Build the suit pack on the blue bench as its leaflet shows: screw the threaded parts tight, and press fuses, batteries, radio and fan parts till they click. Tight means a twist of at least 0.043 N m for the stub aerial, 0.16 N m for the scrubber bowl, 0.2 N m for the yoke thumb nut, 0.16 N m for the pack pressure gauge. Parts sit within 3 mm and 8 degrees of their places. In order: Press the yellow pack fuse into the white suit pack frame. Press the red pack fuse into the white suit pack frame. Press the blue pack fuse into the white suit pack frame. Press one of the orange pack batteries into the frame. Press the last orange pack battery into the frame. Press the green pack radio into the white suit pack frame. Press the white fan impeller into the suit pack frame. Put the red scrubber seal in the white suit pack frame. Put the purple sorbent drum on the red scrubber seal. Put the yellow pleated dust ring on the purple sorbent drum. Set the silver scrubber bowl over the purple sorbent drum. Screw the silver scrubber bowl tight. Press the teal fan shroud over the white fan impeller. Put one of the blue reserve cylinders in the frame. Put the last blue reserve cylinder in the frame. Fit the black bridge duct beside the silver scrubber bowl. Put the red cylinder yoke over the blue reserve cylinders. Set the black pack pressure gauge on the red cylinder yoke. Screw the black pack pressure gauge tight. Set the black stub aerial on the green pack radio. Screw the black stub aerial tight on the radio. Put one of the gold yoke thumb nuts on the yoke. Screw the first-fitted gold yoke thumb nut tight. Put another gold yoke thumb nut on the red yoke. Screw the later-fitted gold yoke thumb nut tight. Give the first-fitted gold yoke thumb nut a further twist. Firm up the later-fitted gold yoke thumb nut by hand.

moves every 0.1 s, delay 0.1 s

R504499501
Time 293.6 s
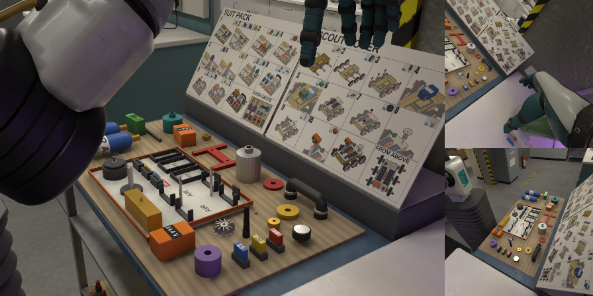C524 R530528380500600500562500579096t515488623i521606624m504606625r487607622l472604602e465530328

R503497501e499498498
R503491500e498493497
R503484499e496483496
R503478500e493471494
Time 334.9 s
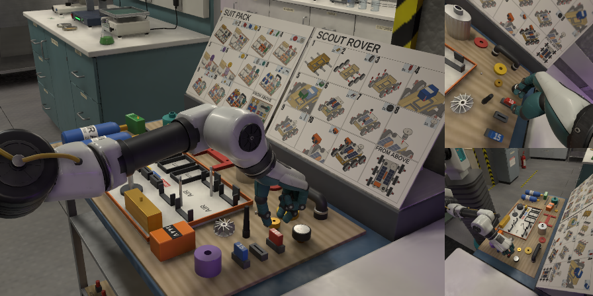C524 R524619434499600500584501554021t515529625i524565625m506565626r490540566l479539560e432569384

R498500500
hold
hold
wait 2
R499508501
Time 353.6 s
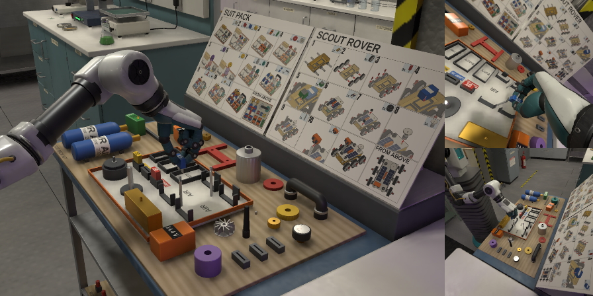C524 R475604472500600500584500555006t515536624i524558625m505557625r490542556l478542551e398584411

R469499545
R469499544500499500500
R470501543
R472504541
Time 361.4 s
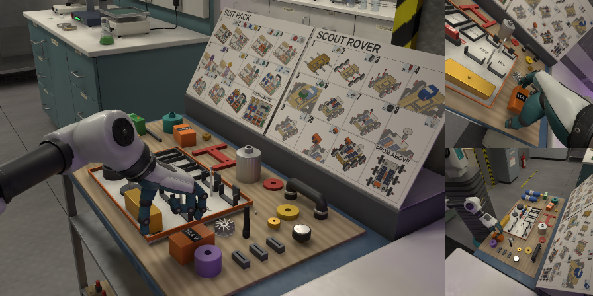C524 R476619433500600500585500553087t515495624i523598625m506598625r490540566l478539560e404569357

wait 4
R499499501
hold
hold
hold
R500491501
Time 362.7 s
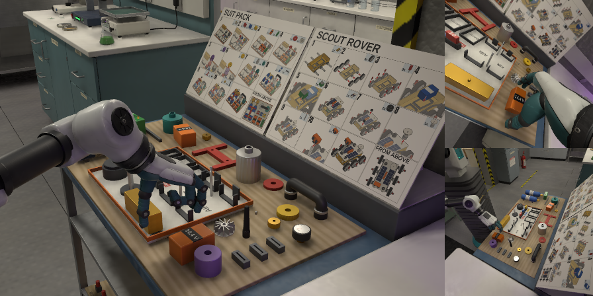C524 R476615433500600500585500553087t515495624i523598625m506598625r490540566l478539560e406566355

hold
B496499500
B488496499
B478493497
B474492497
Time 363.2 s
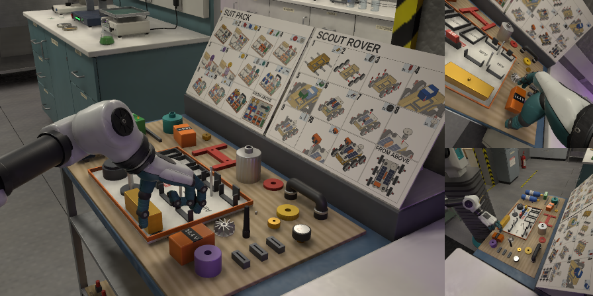C524 R475616431500600500585500553087t515495624i523598625m506598625r490540566l478539560e404566350

B478493497
B488496498
hold
hold
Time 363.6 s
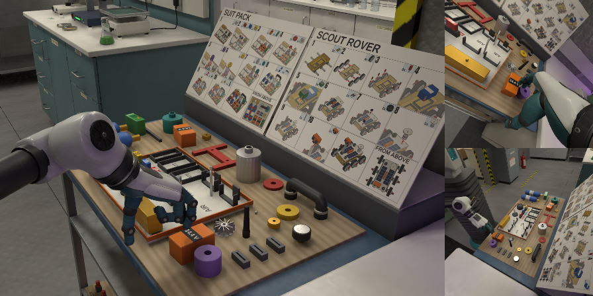C524 R472615419501600501585499552087t515495624i523598625m506598625r490540566l478539560e401567344

hold
hold
R498498496500500500500
hold
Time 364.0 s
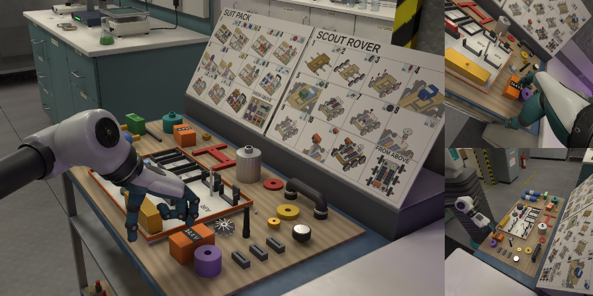C524 R473615422500600500585500552087t515495624i523598625m506598625r490540566l478539560e402566344

hold
hold
hold
R515499508500495500500t500508500i500494500m500494500
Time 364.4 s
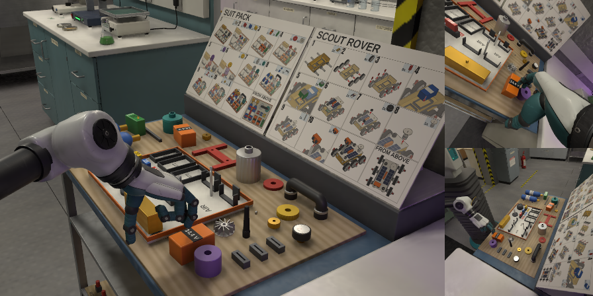C524 R472615421500600500585500552087t515495624i523598625m506598625r490540566l478539560e402566344

R530501513500490500500t500514500i500488500m500488500
R531505514500490500500t500513500i500488500m500488500
R522509511499492500500t500505500i500498500m500498500
R511508506t501519499i500491500m500491499r500500498l501500498
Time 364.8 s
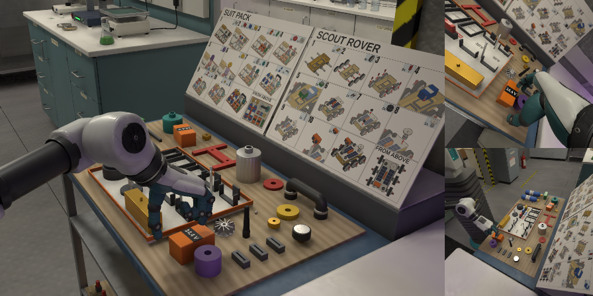C524 R482617425499600500579500561065t515507624i523587625m506587625r490540566l478539560e404570354

R503504502500498499500t500508500i500496500m500496499r500501500l500500499
Rt501520497i499488499m500488498r500501498l500500498
R498499499t500492501i500501500m500501501r500500501l500500501
Rm500503501
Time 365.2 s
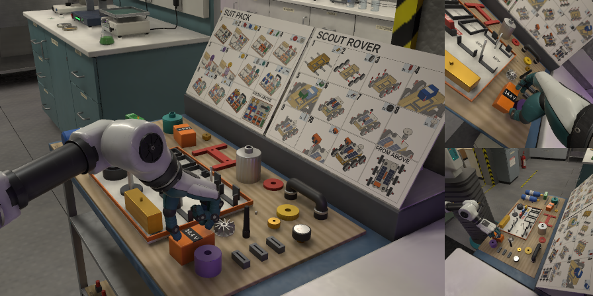C524 R485619426500600500576500564044t515521624i523580625m506580624r490541565l478539558e405572359

Rt499487501
Rr500500501
hold
R499498502500501500500t500495500i500505500m500505500
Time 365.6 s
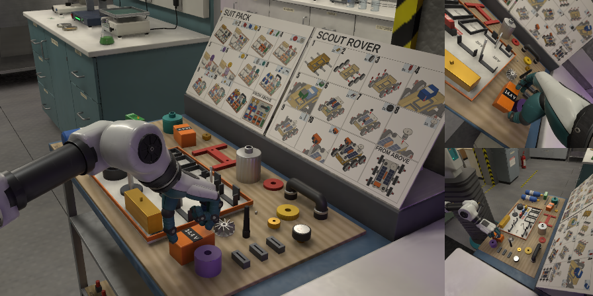C524 R485619426500600500577500564056t515511625i523582625m506583625r490540566l478539560e405572359

R499496510500504500500t500485500i500516500m500515500
R499495517500507500500
R499497514500505500500
R499500505
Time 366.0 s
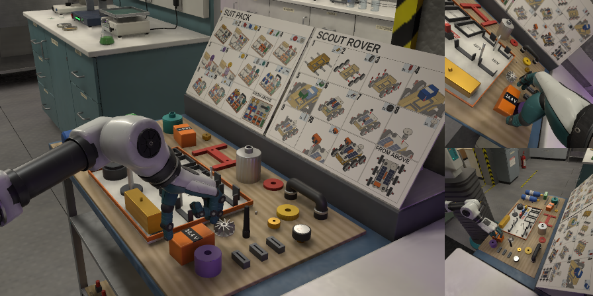C524 R485619431500600500581500559084t515498625i523597626m506596625r490540566l478539560e403576365

R500501500
hold
R499499500
hold
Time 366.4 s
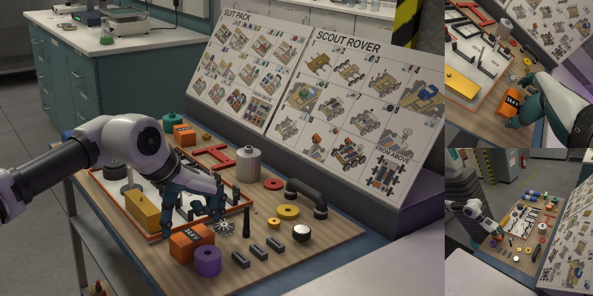C524 R485619431500600500581500559087t515496624i523598625m506598625r490540566l478539560e403576366

hold
R499505500
R499511500
R499514500
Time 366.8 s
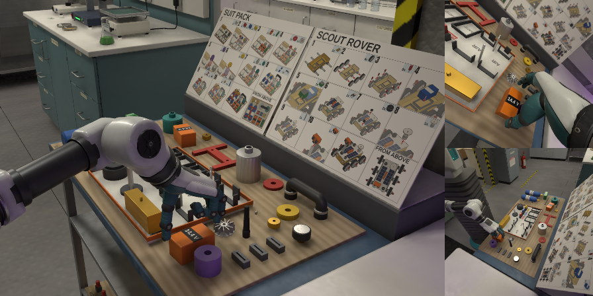C524 R485622431500600500581500559087t515496624i523598625m506598625r490540566l478539560e403577367

R500513500
R500510500500500499500
R499507500
R498503500
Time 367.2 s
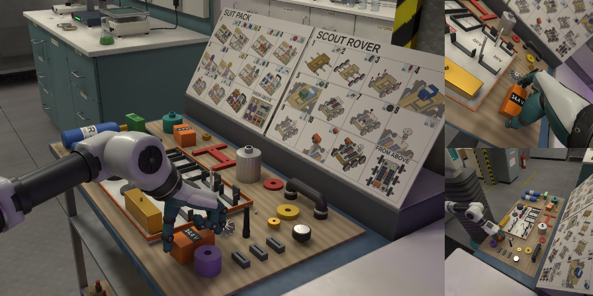C524 R485627431500600500581500559087t515496624i523598625m506598625r490540566l478539560e401578368

hold
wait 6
Rt500505500i500495500m500495500
hold
Rt500505500i500496500m500495500
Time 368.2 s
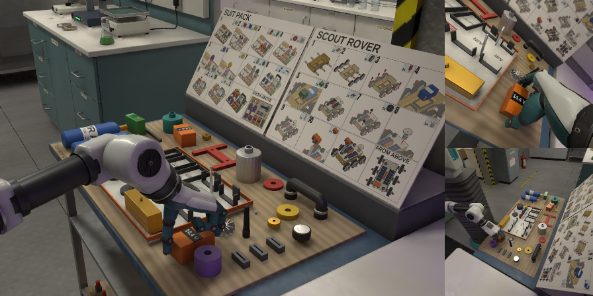C524 R485628431500600500581500559085t515497624i523597626m506597625r490540566l478539560e401579368

Rt500505500i500496500m500495500
Rt500505500i500496500m500495500
Rt500505500i500496500m500495500
Rt500505500i500498500m500497500
R499498500t501520499i500491500m500491499r500500498l500500498
Rt502534497i499485500m500484498r500500497l501500497
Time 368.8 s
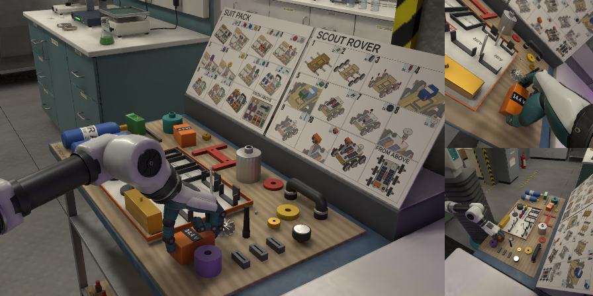C524 R485628431500600500581500559072t515504624i523590625m506590625r490540566l478539560e401579368

Rt502538495i499482500m500482497
R499496500t502538494i499480499m499480497r500500497l501501497
R499493500r500500497
R499484500l500500498
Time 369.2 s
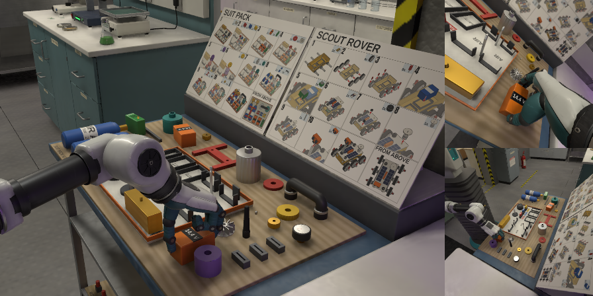C524 R485627431500600500581500559069t515506625i524589626m506589625r490540562l479540556e401579368

R499471500t502538493r500500497l500500498
R499461501
R499458501r500501497l500501498
R499458500
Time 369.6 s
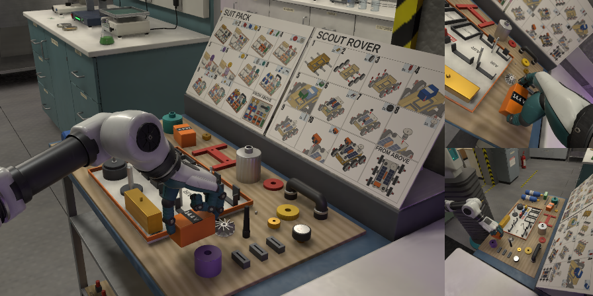C524 R485613431500600500581500559069t515506625i524589625m506589625r490540559l479540553e405574364

R499459500
R499468500r500501498l500501498
R498483501
hold
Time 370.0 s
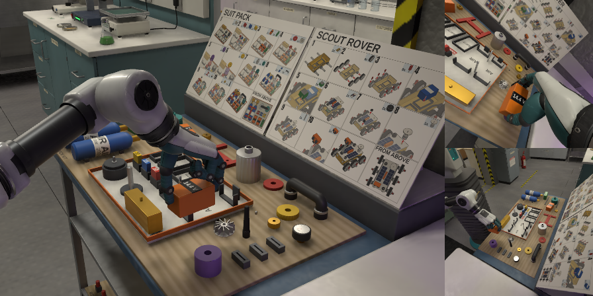C524 R485602431500600500581500559069t515506625i524589625m506589625r490541557l478541551e409569360

Rm500480497r499502499
hold
B502499502
B509497510
B518494521
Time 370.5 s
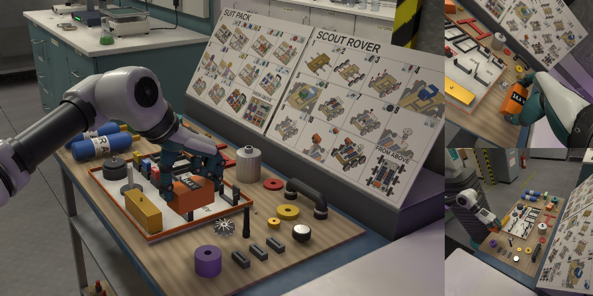C524 R485601433500600500580499560069t515506625i524589625m506589625r490543556l478542551e411568362

B528490532
B536488541
R503500504 B542486547
B545486551
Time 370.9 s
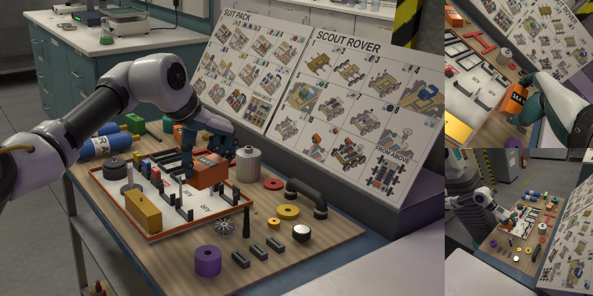C524 R495602462500600500573500569069t515506625i524589625m506589625r490543556l478542551e428569384

B546486553
B545486552
B541486548
B537488542
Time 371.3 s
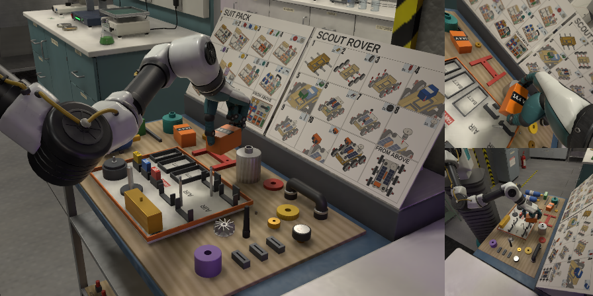C524 R501602497500600500563500578069t515506625i524589625m506589625r490543556l478542551e443568405

B530490534
B520493524
B510496513
hold
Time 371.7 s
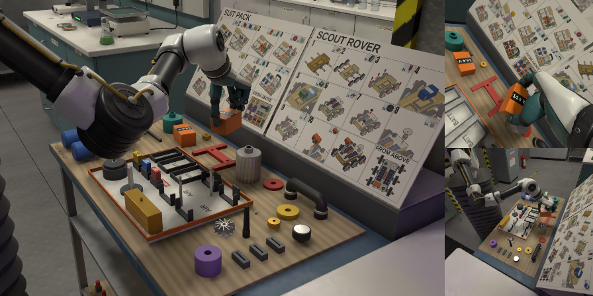C524 R502602521500600500555500583069t515506625i524589625m506589625r490543556l478542551e455568427

hold
hold
hold
hold
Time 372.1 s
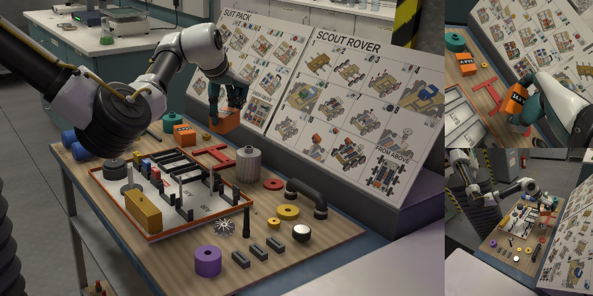C524 R501601520500600500555500583069t515506625i524589625m506589625r490543556l478542551e455568427

hold
hold
hold
R496498497500501500500
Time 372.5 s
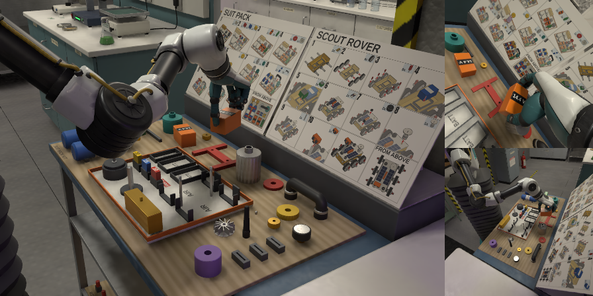C524 R502602520500600500555500583069t515506625i524589625m506589625r490543556l478542551e455568428

R486505490498506499500
R475513482495512498500
R468517477494516498500
R468517477494516498500
